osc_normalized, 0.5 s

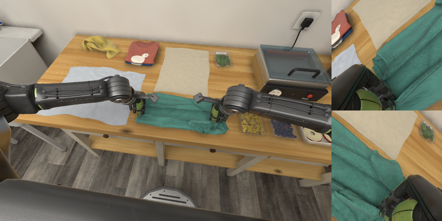R 445 -137 878, -23 0 -97, 97 -5 -23, 0, tips 16 47 123, 22 53 126, 4 51 126, -13 46 121, -28 49 109. L 445 167 870, -21 0 -98, -98 7 21, 0, tips 16 -40 125, 22 -53 126, 5 -50 126, -13 -47 122, -28 -49 110. Base. Head 8 56. Camera 106 10 1428, 55 8 -83, 14 -99 0

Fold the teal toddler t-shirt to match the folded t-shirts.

[0.022, -0.004, -0.010, 0.008, -0.024, 0.000, 1.00, 0.000, 0.000, 0.000, 0.000, 0.000, 0.000, 0.000, 0.000, 0.000, 0.000, 0.000, 0.000, 0.000, 0.000, 0.000, 0.062, -0.009, -0.012, 0.000, 0.000, 0.000, 1.00, 0.000, 0.000, 0.000, 0.000, 0.000, 0.000, 0.000, 0.000, 0.000, 0.000, 0.000, 0.000, 0.000, 0.000, 0.000, 0.000, 0.000, 0.000, 0.000, 0.000]
